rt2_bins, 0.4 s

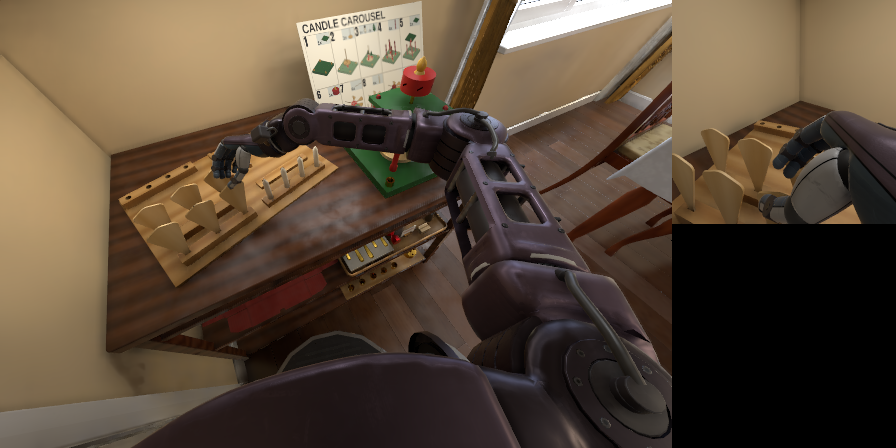R 489 131 147, -36 60 -71, 78 62 13, 24, tips 13 21 104, 18 58 105, 4 58 105, -11 58 102, -23 60 92. Base. Camera 120 -17 484, 53 -12 -84, -22 -98 0

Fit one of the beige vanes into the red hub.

0 130 130 97 124 134 126 202 128 132 128 128 125 128 128 125 128 128 123 128 128 124 128 128 128 128
